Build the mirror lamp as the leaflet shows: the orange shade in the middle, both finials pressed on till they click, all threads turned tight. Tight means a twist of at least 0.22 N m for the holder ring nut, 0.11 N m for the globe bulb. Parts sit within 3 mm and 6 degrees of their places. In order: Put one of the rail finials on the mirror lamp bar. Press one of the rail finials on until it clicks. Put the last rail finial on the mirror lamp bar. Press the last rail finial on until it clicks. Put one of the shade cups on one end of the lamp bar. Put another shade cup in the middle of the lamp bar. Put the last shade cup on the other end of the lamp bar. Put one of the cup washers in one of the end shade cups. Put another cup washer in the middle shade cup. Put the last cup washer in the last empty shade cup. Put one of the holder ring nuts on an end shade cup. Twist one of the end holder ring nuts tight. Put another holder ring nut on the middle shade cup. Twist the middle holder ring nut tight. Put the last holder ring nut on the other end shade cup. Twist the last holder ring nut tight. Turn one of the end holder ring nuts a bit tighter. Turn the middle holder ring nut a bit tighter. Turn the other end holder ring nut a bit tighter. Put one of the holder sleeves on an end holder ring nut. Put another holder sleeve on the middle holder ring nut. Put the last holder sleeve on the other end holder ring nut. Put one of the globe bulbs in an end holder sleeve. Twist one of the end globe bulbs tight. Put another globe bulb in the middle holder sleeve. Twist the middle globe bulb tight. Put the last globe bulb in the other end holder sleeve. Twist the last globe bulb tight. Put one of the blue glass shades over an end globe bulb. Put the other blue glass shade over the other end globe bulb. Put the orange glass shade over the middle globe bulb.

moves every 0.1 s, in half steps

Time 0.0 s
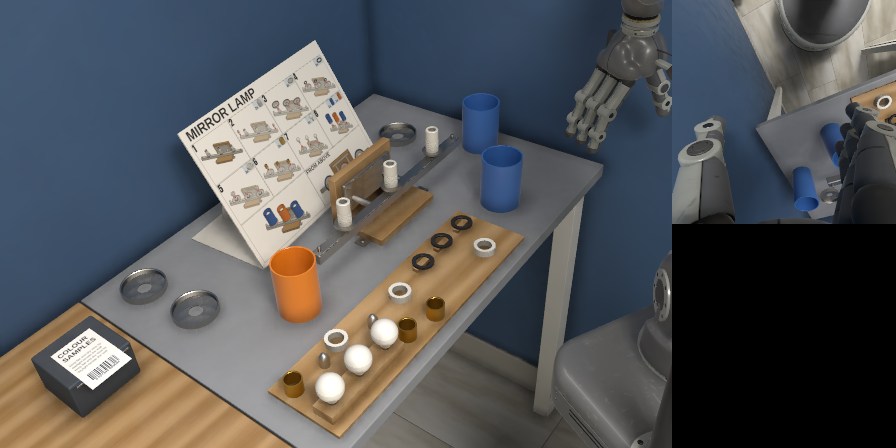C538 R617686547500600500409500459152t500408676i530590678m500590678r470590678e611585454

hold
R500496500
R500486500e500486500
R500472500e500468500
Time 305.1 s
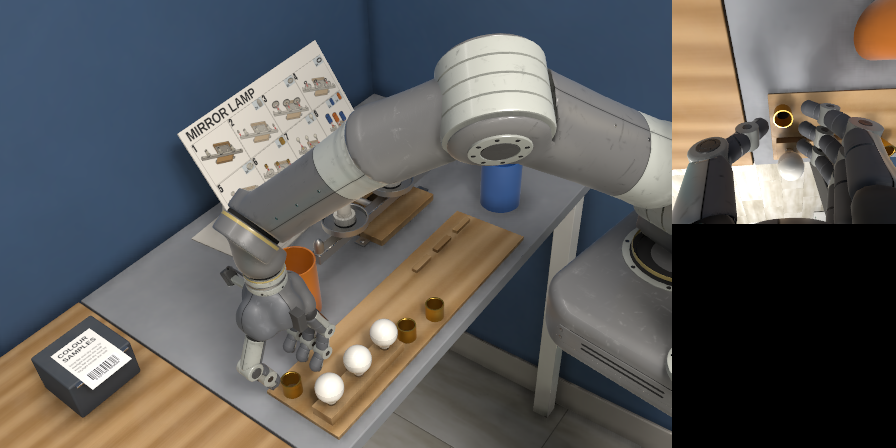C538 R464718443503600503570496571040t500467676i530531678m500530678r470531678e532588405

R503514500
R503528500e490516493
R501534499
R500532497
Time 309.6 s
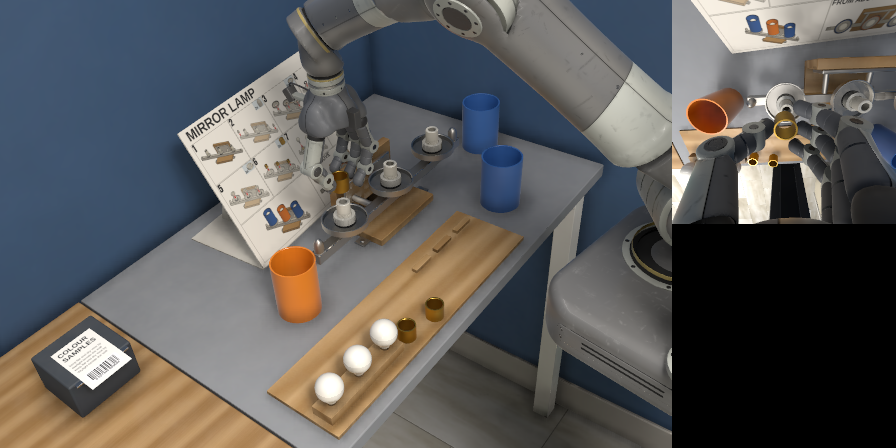C538 R487687525502600502570497571027t500476676i530520677m500526679r470518677e535576447

R504524516
R500530503m500492498
R500522500t500504499m500493498
R501512499
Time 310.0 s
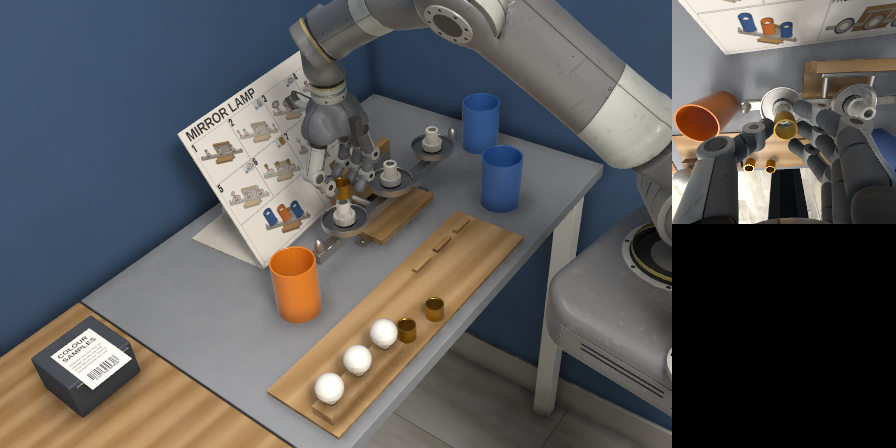C538 R487693526502600502570497571028t500475676i530520677m500526679r470518677e533578449

hold
Rr500501500
hold
hold
Rm500492498
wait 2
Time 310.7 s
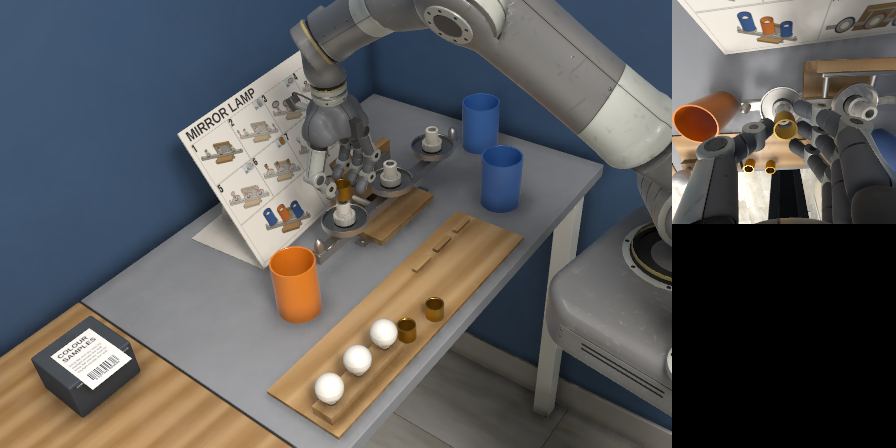C538 R487693525502600503570497571028t500475676i530520677m500526679r470519677e532578449

R500508500
R499518499
R499524499
R500526500
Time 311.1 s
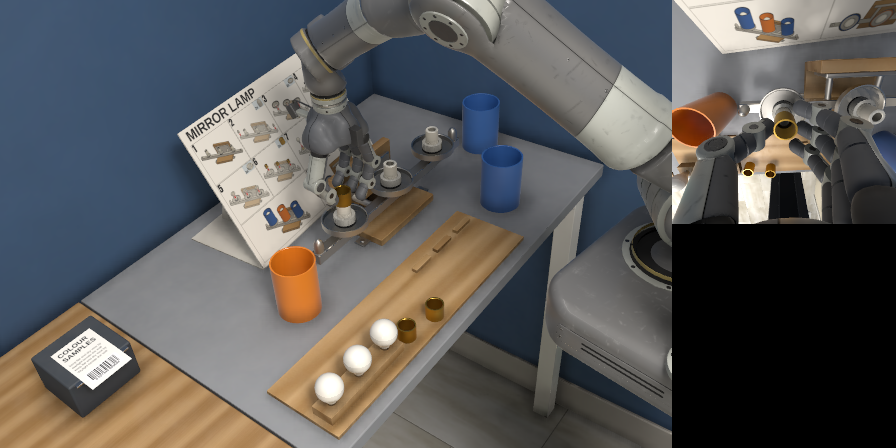C538 R487696525502600502570497571028t500475676i530520677m500526679r470519677e531580450

R500528500
R500528500500500497500
R500522500
R500512500
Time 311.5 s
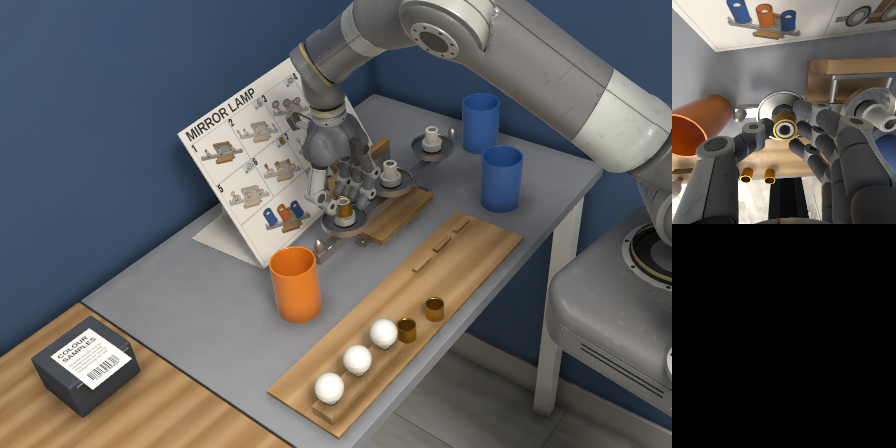C538 R487703525503600502570496571028t500475676i530520677m500526679r470519677e529583451

R501504501
R501502501
hold
Rt500504499i500501500m500493498
Rt500503499m500495498
R500500500t500501500i500501500m500498500
R500498500t500499500m500501500r500501500
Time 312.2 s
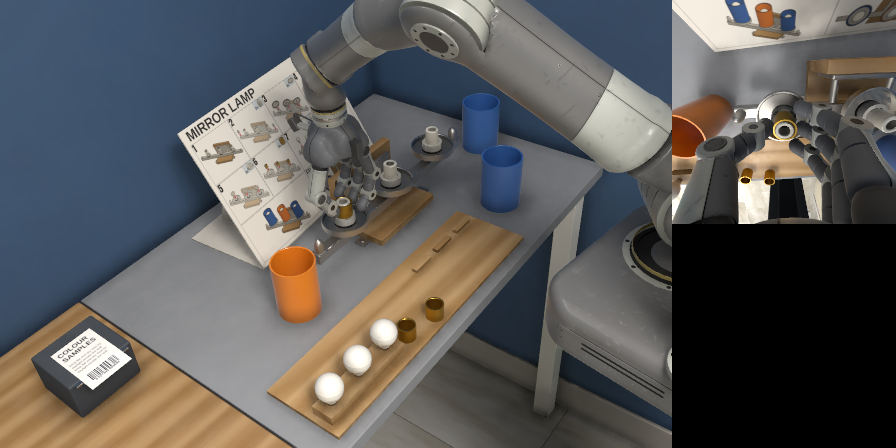C538 R487703525503600502570496571028t500475676i530521677m500526679r470519677e528583451

R500494500t500498500i500502500m500502500r500503500
R500488500t500497500i500503500m500503500r500504500
R500468500t500496500i500505500m500504500r500505500
R503450497t500494499i500508500m500505499r500509500
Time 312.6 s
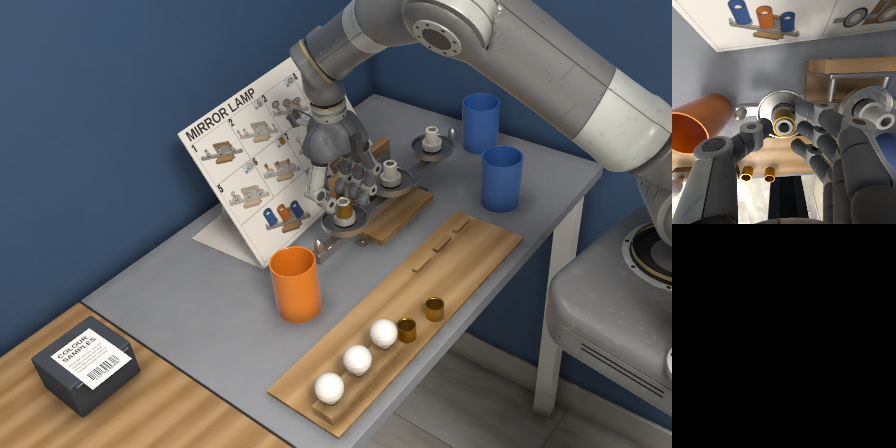C538 R487701525503600503570496571033t500472676i530523677m500529679r470522677e530582450

R519454485500496500500m500502499
R535472470500492500500t500497500
R548498452500492500500
R558520436500492500500e535468464
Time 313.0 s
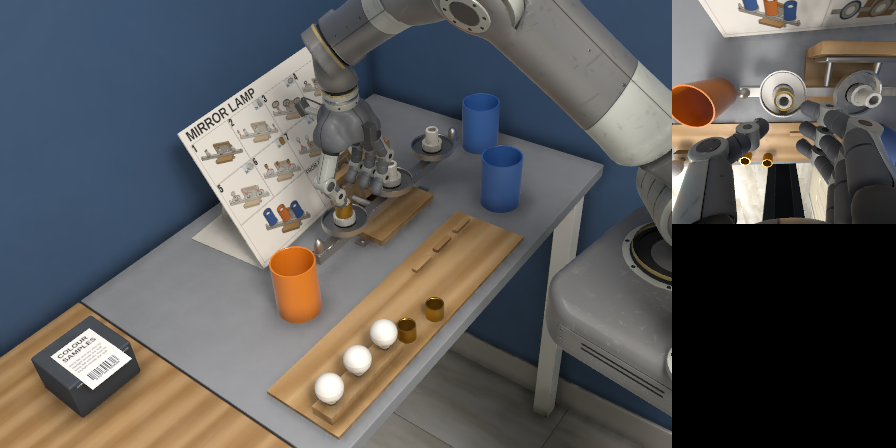C538 R494693519502600503567496574041t500467676i530530678m500531678r470530677e537573445

R560534429499492499500i500501501r500501501e532472464
R558540428499492499500e529476470
R557542429499494499500
R557540429500494500500
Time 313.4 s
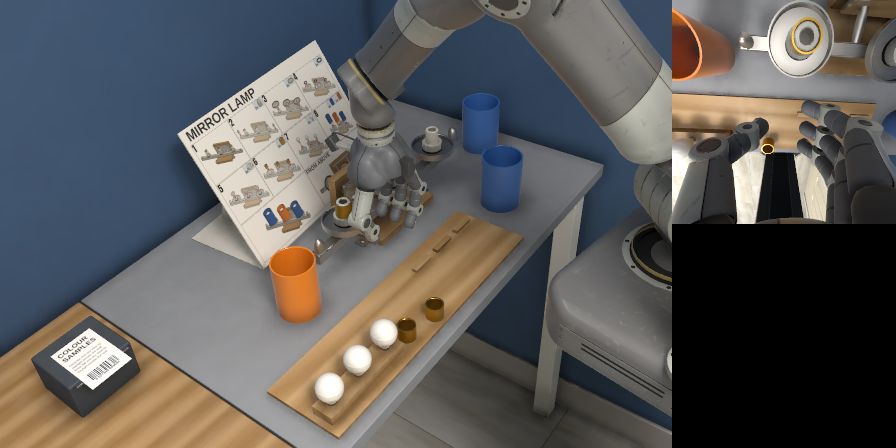C538 R507702503502600503562496578041t500467676i530531678m500531678r470531678e544567438

R557540429500494500500
R557540429499494499500
R552538433499494499500
R547534439500494500500
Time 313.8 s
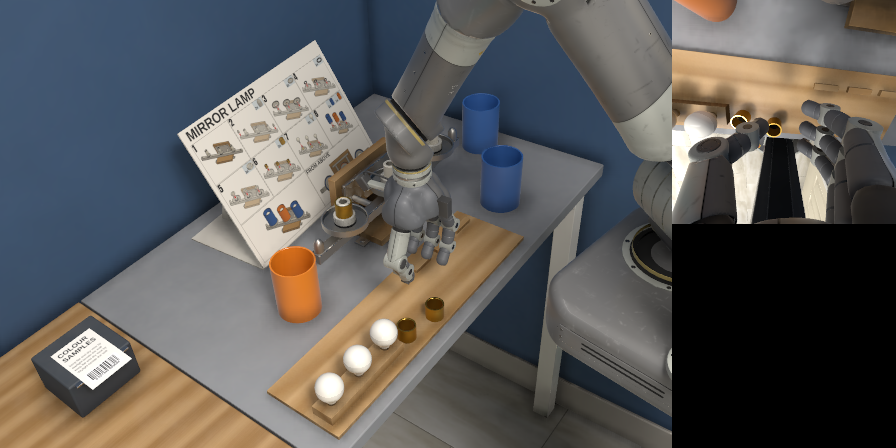C538 R518710489502600503559497581041t500467676i530531678m500531678r470531678e550563434

R536532454
R523528472
R510520487
R502514496
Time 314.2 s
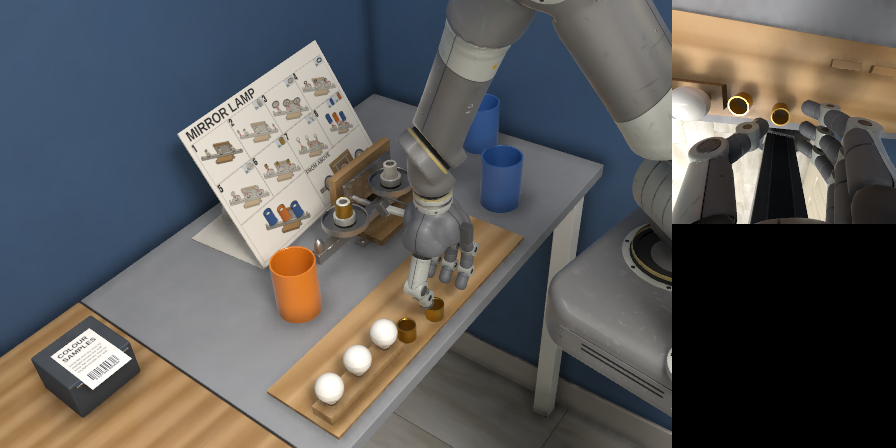C538 R525717480502600503557496582041t500467676i530531678m500531678r470531678e551563434

R501508499499498499500
hold
R499498501500500500500
hold
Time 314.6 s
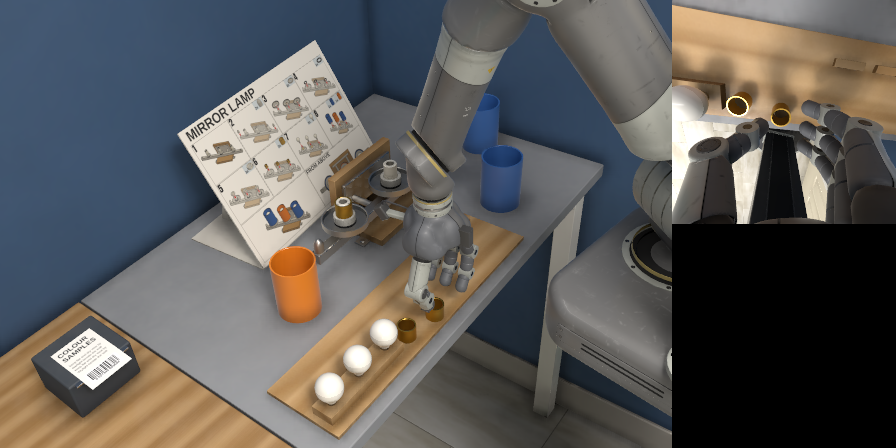C538 R525718480502600503557496582041t500467676i530531678m500531678r470531678e550564434

hold
hold
R499514499
R496528496
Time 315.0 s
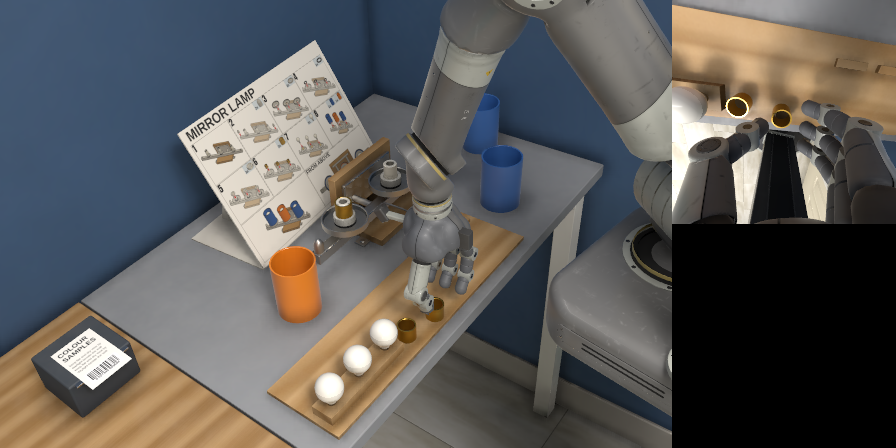C538 R525720480502600503557496582041t500467676i530531678m500531678r470531678e549565435

R496532498
R499530499
R500522500
R500514500
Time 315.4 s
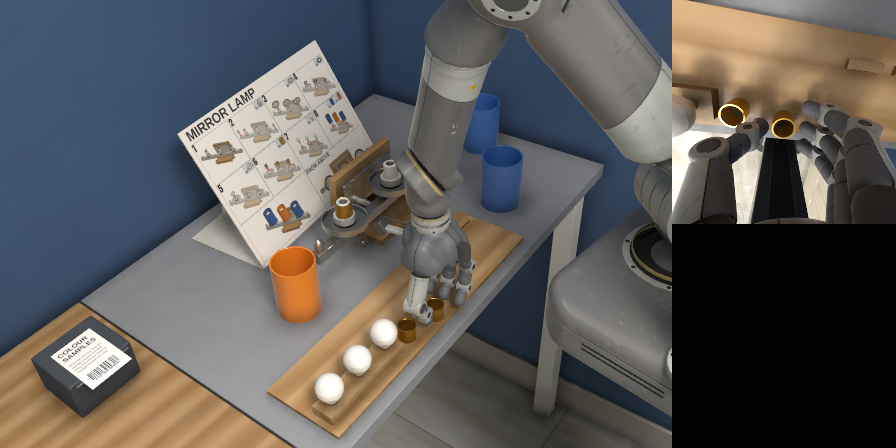C538 R524726479503600503557496582041t500467676i530531678m500531678r470531678e543568437

R500506500
hold
hold
R500500500
Rt500505500i500495500m500496500r500495500
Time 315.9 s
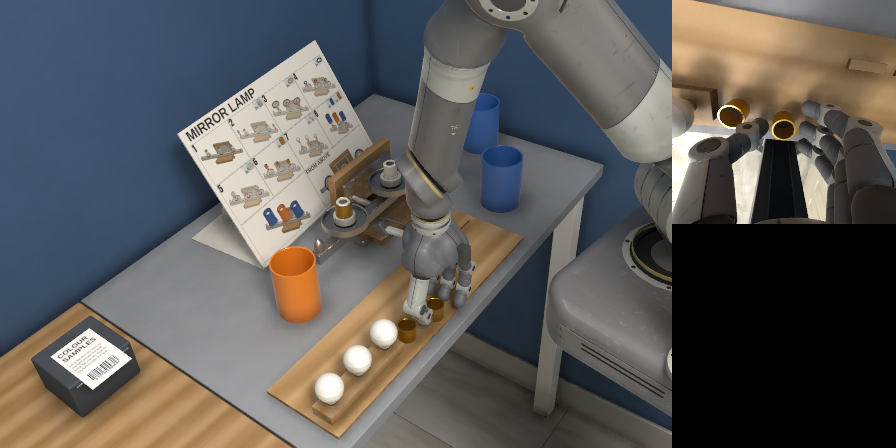C538 R524726479502600503557496582041t500467676i530531678m500531678r470531678e543569438

Rt500506500i500494500m500490500r500494500
Ri500494500m500495501r500494500
Rt500506500i500494500m500495500r500494500
Rt500502499i500499499m500500499r500499499
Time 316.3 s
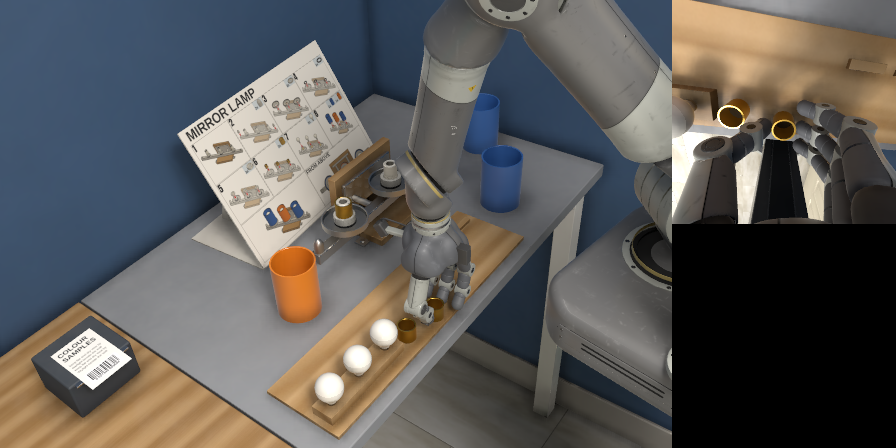C538 R524726479502600503557496582030t500472676i530525678m500525679r470525678e543569438

Rt500504499i500499499m500498499r500499499
Rt500506498i500498499m500496499r500499499
Rm500495499
Rt500506498i500497499m500493498r500497499
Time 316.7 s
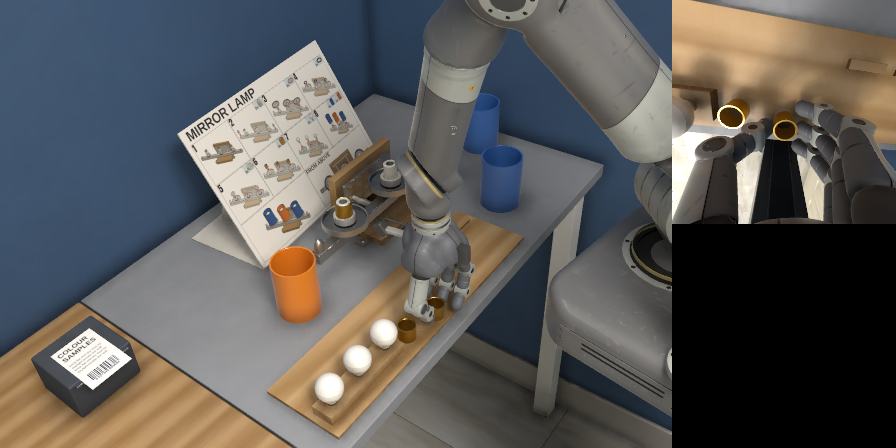C538 R524726479502600503557496582028t500475676i530523677m500526678r470523677e543569438

hold
R500498500r500498500
R500488500i500499500
R500476500
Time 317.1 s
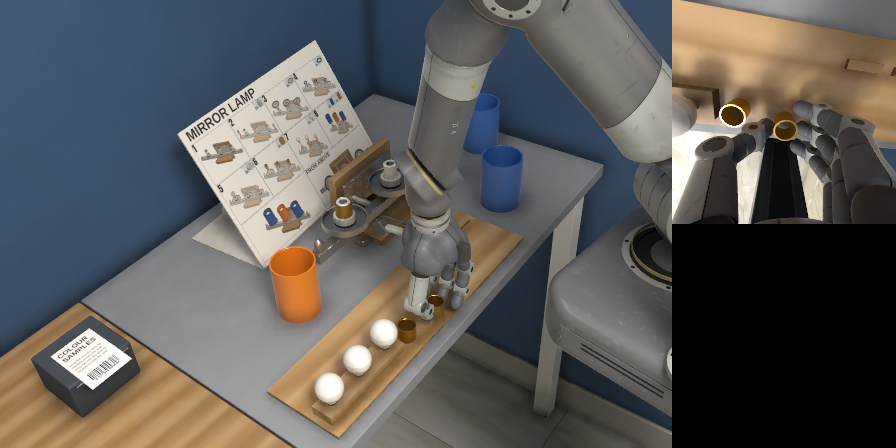C538 R524725479502600503557496582028t500475675i530521677m500526678r470521677e544568438

R500460500m500492498
R501448504
R498450524
R495462549500500500500
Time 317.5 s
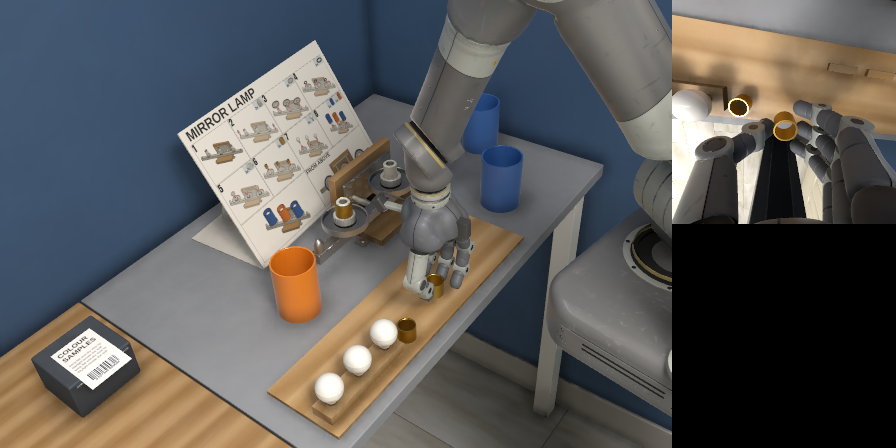C538 R524714483502600503557497582028t500475675i530520677m500526678r470520677e551563434

R491466575
R491466592
R491464597
R489466599
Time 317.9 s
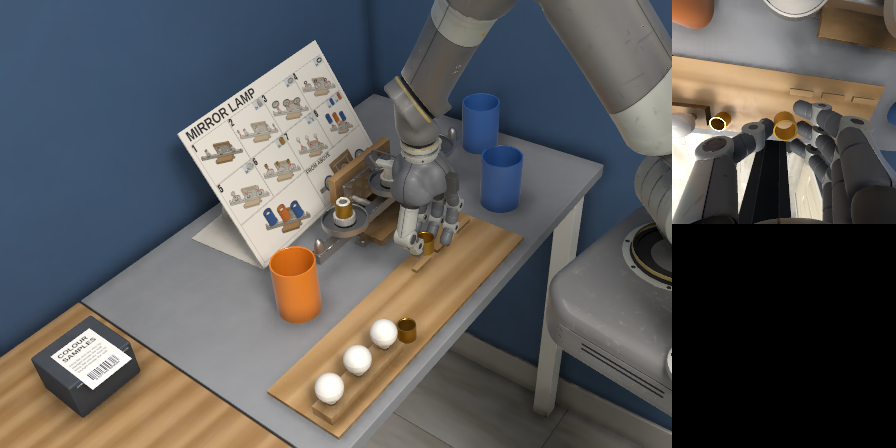C538 R522706503502600503557497582028t500475675i530520677m500526678r470520677e551563441

R489466599
R491464597
R491464597e481518538
R489464599e478522541
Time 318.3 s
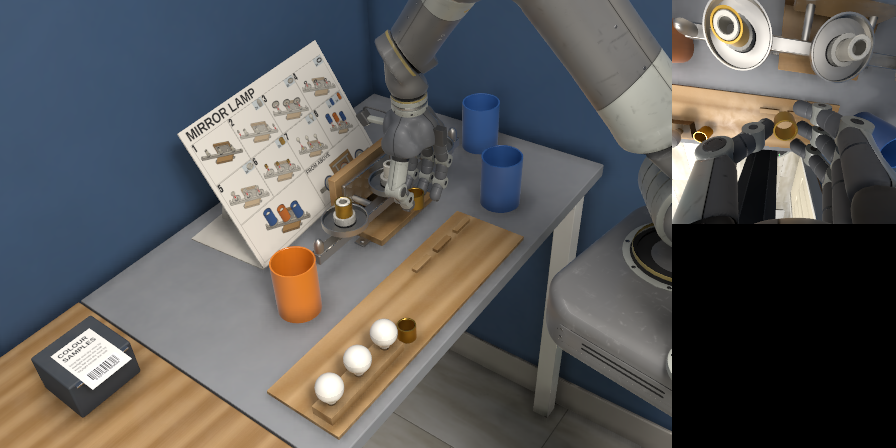C538 R520698525502600502557497582028t500475675i530520677m500526678r470520677e547567451

R489464599
R488466597
R481470593
R471478583
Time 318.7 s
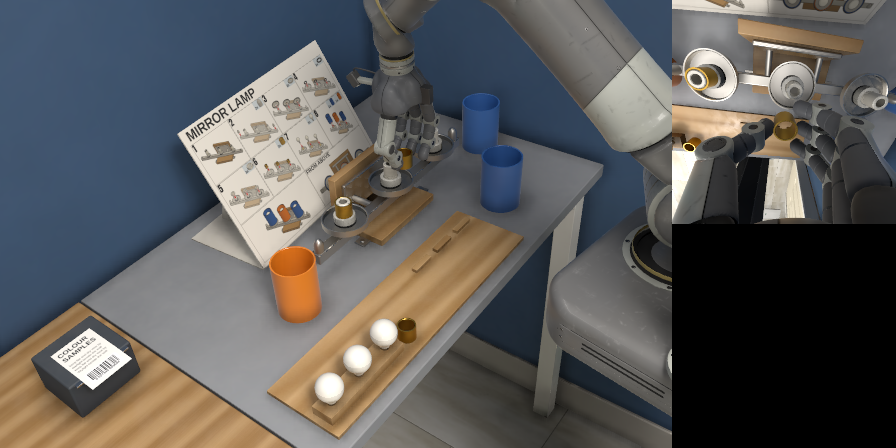C538 R516691546502600502557497582028t500475675i530520677m500526678r470520677e542572462

R468494559
R470506535
R480512517
R491512505
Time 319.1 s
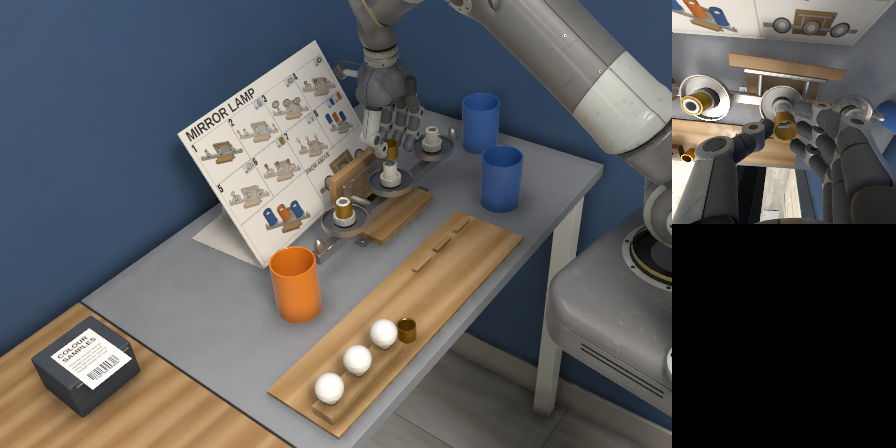C538 R510692554502600502557497582028t500475675i530520677m500526678r470520677e538579468

hold
R501502499
hold
hold
hold
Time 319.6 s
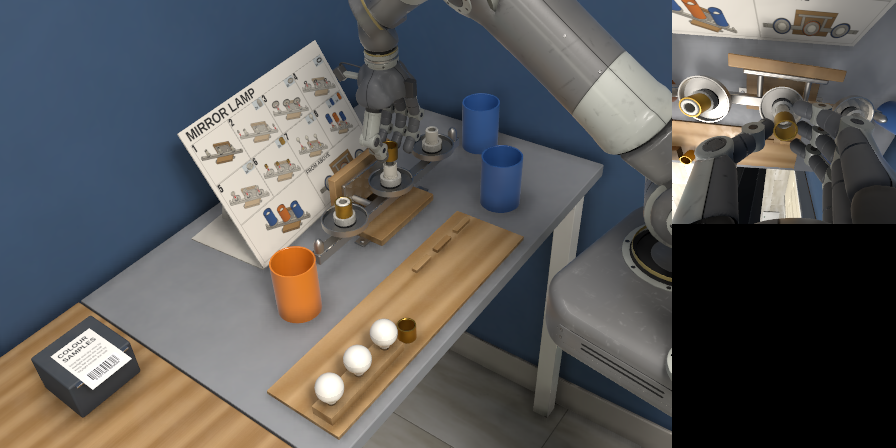C538 R510693553502600503557497582028t500475675i530520677m500526678r470520677e538579468

R499508499
R497518497
R500524497
R501526499
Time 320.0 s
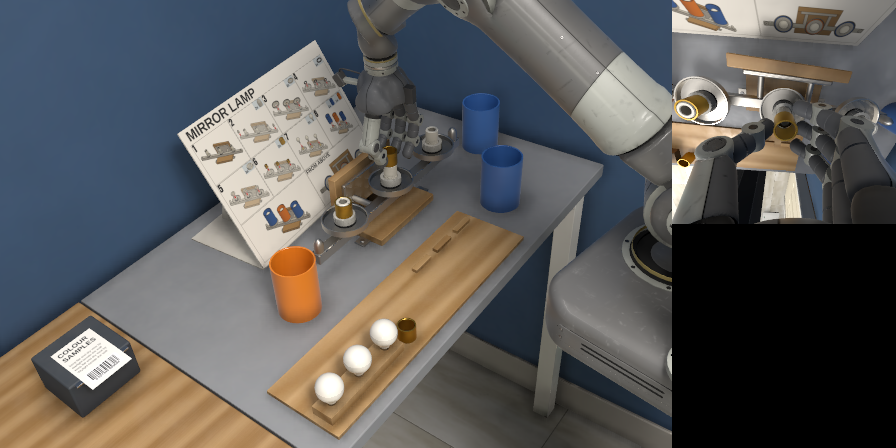C538 R510697553502600503557497582028t500475675i530520677m500526678r470520677e537580469

R501528501
R500528500
R500522500
R500512500501500501500
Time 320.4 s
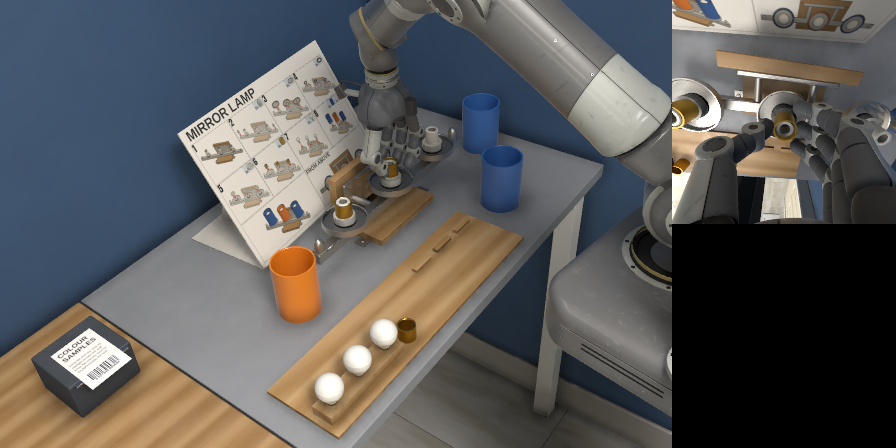C538 R510702553502600503557497582028t500475675i530520677m500526678r470520677e535583471

R500504500
hold
hold
Rt500502500m500496499
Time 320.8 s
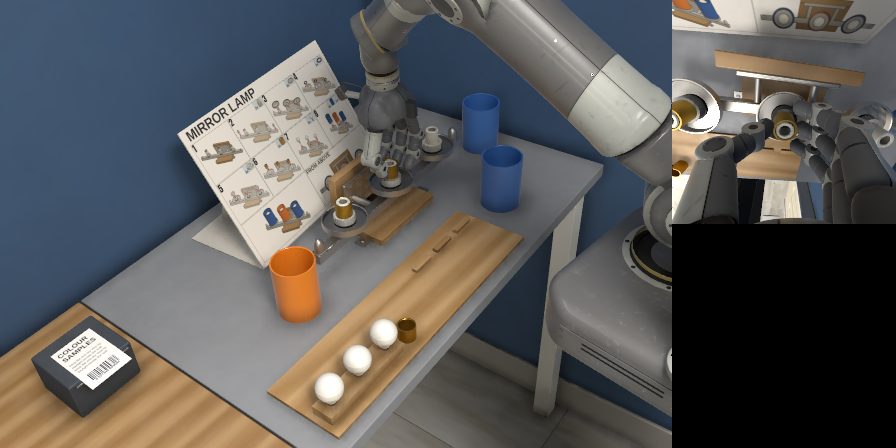C538 R510703553502600503557496582028t500475675i530520677m500526678r470520677e535583471

R500498500t500499500m500499500
R500494500t500498500i500502500m500502500r500502500
R500486500t500497500i500503500m500503500r500503500
R500466500t500497500i500505500m500504500r500505500
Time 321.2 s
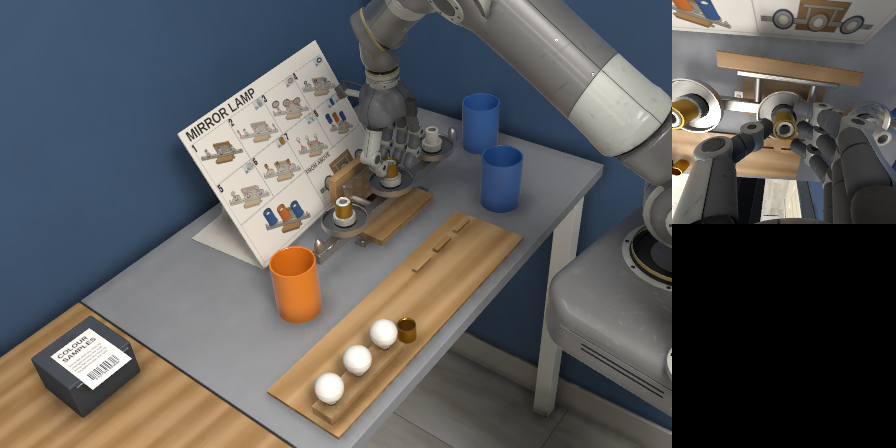C538 R510701553502600503557496582032t500473676i530522677m500528678r470522677e536582470

R503450497500496500500t500495500i500507501m500505500r500507501
R517456483500480500500i500507501m500502500r500507501
R532472470499464499500t500496500
R531494445499460499500i500503500r500503500
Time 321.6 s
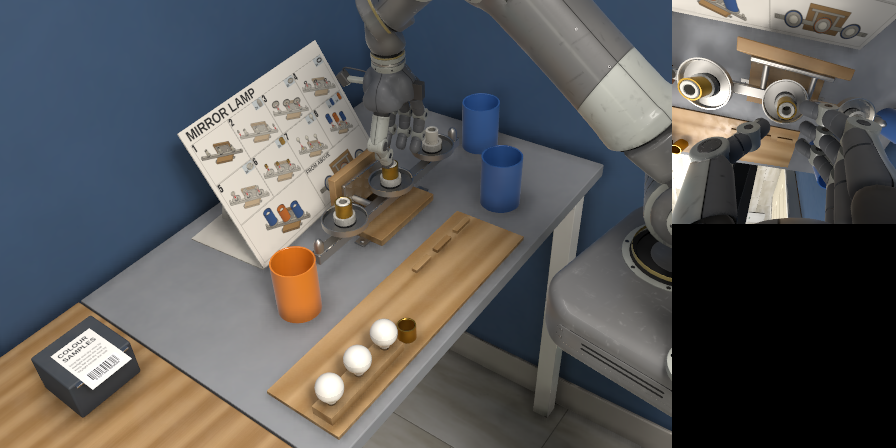C538 R512693551501600504548496588039t500469676i530528678m500531679r470528678e542574467

R519510421500462500500i500502500
R505518407500468500500e524468452
R496522404499476499500
R494524404499480499500
